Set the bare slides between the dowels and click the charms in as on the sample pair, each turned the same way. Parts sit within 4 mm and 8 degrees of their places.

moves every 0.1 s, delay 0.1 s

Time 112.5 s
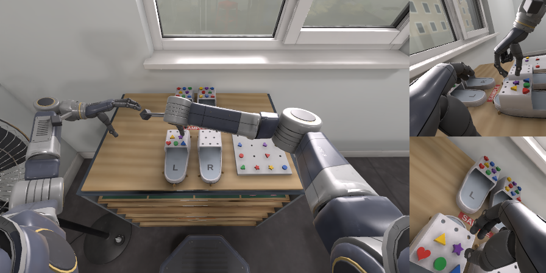C553 R482627354500600501500499600023t516527625i523566626m506565626r490540566l479539559e560580312 L427619356565576492432553449096t515523617i521384618m504383619r488383615l472386595e401604278 E500552

R548500475500501500500e547508487
R549503475e546508483
R549503475e545506480
R548503475e547507475
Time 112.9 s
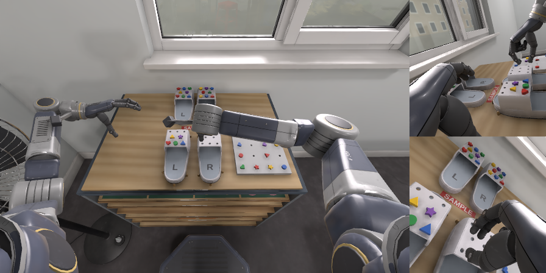C553 R501625344499600502500498600022t516528624i523566626m506565626r490540566l479539559e580582307 L427619356565576492432553449096t515523617i521384618m504383619r488383615l472386595e401604279 E500552

R548503475e546505471
R549503474e545502466
R549505474e544502460
R546508476e541502455
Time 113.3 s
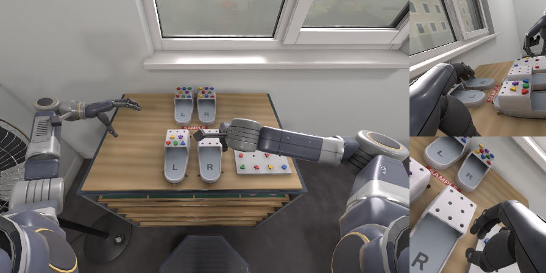C553 R522626333499600502500498600022t516528624i523566626m506565626r490540566l479539559e600584294 L427619356565576492432553449096t515523617i521384618m504383619r488383615l472386595e401604279 E500552

R539518480e533504455
R530527485e523507460
R516529491e511509475
R506525496e502508489
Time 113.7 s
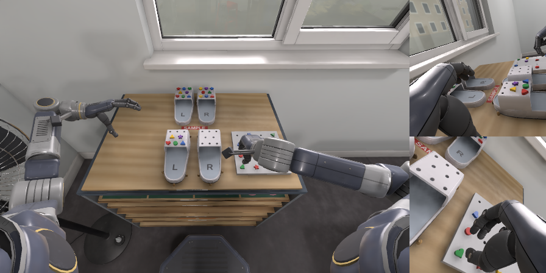C553 R538634324499600502500498600022t516528624i523566626m506565626r490540566l479539559e615587275 L427619356565576492432553449096t515523617i521384618m504383619r488383615l472386595e400604279 E500552

R501515499
hold
hold
hold
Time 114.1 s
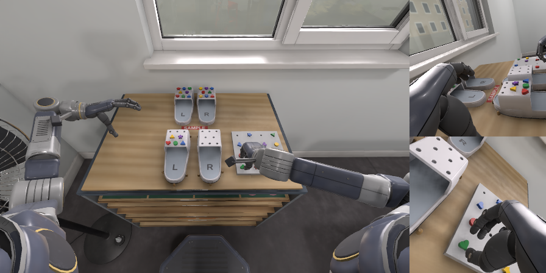C553 R540641324500600502500498600022t516528624i523566626m506565626r490540566l479539559e616589271 L427619356565576492432553449096t515523617i521384618m504383619r488383615l472386595e401604279 E500552

R500506499500501500500
R500512499
R499513499500501500500
R500510499
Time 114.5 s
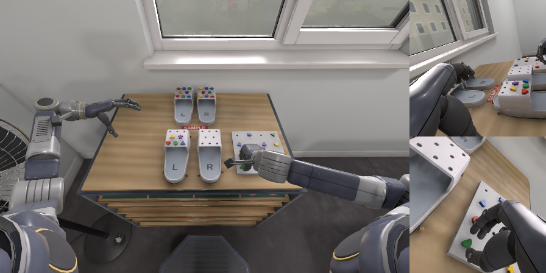C553 R540644324500600501501499600022t516528624i523566626m506565626r490540566l479539559e615590271 L427619356565576492432553449096t515523617i521384618m504383619r488383615l472386595e400604279 E500552

R500507499
R500506500
hold
hold
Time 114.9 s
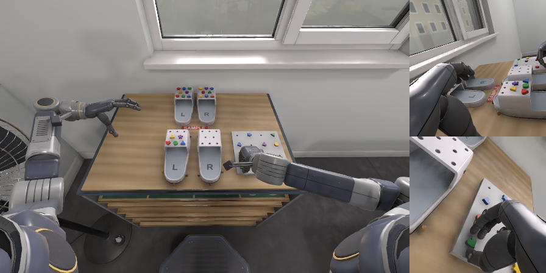C553 R539647324500600501502499600023t515528624i523566626m506565626r490540566l479539559e614592271 L427619356565576492432553449096t515523617i521384618m504383619r488383615l472386595e400604279 E500552

hold
Rt500504500i500495500m500495500
Rt500505500i500494500m500494500
Ri500494500
Rt500506500i500494500m500494500
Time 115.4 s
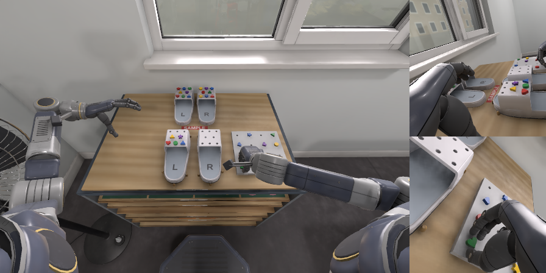C553 R539647324499600501502499600018t515529625i524562626m506562626r490540566l479539559e614592271 L427619356565576492432553449096t515523617i521384618m504383619r488383615l472386595e401604279 E500552

Rt500506500i500494500m500494500
Rt500506500i500494500m500494500
R501502499500500499500t500503499i500497499m500498499
Rt501506498i499497498m500498498r500500499l500500499
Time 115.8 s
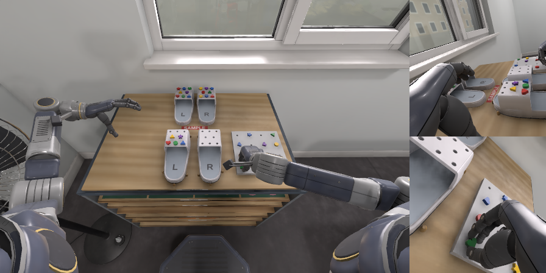C553 R539647324499600501502499600010t515531625i524557626m506556626r490540566l479539559e614592271 L427619357565576492432553449096t515523617i521384618m504383619r488383615l472386595e401604279 E500552

R501502499r500500498l500500498
R501498499r500500497
R501494499l500500498
R501494499
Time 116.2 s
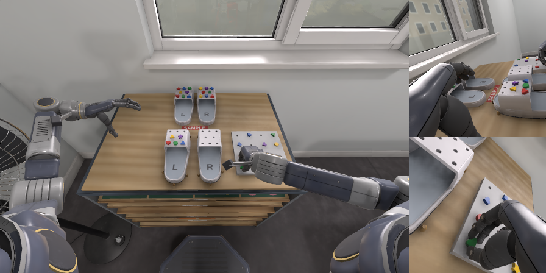C553 R539647324500600501502499600009t515532625i524556625m506556625r490540564l479539558e614592271 L427619356565576492432553449096t515523617i521384618m504383619r488383615l472386595e401604279 E500552

hold
hold
R500499499
R500498499
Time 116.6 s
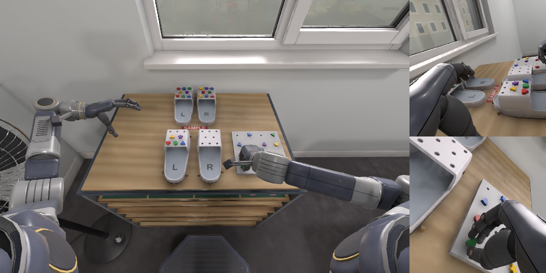C553 R540645324500600501502499600009t515532625i524556625m506556625r490540563l478539557e614592271 L427619356565576492432553449096t515523617i521384618m504383619r488383615l472386595e400604279 E500552

R500494499
R500489499e501494504
R500481499500501500500e501491507
R499473500500503500500e499491511
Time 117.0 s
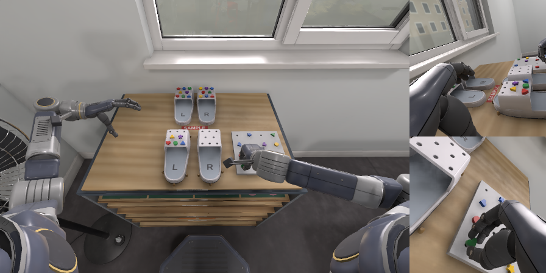C553 R539643323500600501502499600009t515532625i524556625m506556625r490540563l478539557e615591272 L427619356565576492432553449096t515523617i521384618m504383619r488383615l472386595e400604279 E500552

R493465504500508500500e488493525
R484461509500513500500e474496541
R472471517500516500500e458499552
R461484523500517500500e445501554
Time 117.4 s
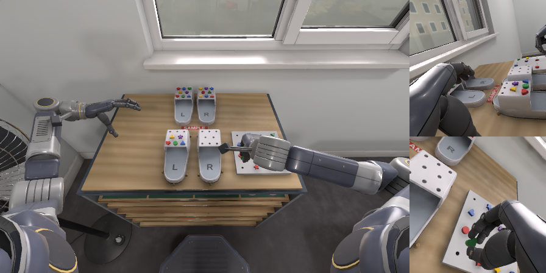C553 R536629326500600501513499599009t515532625i524556625m506556625r490540563l478539557e609588283 L427619356565576492432553449096t515523617i521384618m504383619r488383615l472386595e400604279 E500552

R455493526500517500500e438501548
R454497526500517500500e437499539
R454499526501517500500e438495531
R454499525501516500500e439483527
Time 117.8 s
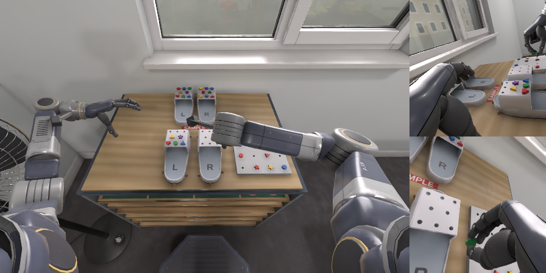C553 R518624337500600500538500592009t515532625i524556625m506556625r490540563l478539557e584588303 L427619356565576492432553449096t515523617i521384618m504383619r488383615l472386595e401604279 E500552

R454499525501516500500e440482520
R455499526501517500500e438487512
R456499526501516500500e438490505
R458500525501514500500e439488500
